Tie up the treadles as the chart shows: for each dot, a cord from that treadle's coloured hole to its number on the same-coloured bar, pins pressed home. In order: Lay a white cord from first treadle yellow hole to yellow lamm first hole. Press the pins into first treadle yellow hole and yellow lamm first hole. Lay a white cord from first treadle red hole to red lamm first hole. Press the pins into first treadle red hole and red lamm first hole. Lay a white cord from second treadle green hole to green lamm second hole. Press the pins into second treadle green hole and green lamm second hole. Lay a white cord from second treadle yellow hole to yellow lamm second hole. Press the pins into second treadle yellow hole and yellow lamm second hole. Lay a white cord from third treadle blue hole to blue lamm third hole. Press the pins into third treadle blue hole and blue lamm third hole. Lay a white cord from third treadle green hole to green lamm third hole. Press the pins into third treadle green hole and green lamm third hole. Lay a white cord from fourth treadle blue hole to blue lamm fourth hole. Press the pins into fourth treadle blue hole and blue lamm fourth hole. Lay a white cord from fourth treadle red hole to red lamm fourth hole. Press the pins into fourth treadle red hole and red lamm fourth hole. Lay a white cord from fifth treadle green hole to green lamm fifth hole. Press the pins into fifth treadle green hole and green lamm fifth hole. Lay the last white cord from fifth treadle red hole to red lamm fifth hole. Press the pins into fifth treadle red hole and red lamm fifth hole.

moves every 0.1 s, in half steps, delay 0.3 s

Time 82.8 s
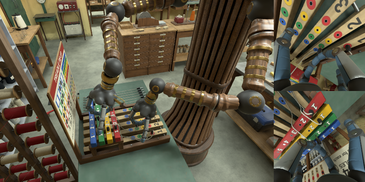C539 R448649387464593490410462476000t500493666i615500678m499507666r376500674e471551494 L500682399464593491590537523000t500507665i616500677m501492665r385500677e626618377

R514512503
R513506502
hold
hold
hold
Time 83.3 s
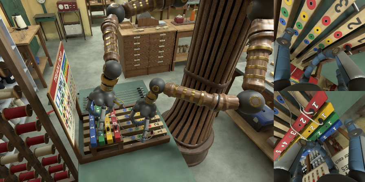C539 R448652388463593490410462476000t500494665i615500678m499508666r376500674e471553495 L500682399464593491590537523000t500507665i616500677m501492665r385500677e626618377

R501492504
R503480503e502488496
R506472500t500515487m501479482e503482489
R510468496t500511491i499500500m501484488r496500497
R511478495r495500497
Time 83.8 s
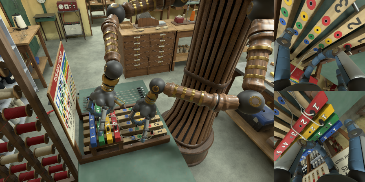C539 R449652388463593490411462476000t500494665i615500678m499507666r376500674e471553495 L500682399464593491590537523000t500507665i616500677m501492665r385500677e626618377

R511492497i500500499
R507500499
Rt500512490m501483487
Ri501500500m501483486
Rt500512489
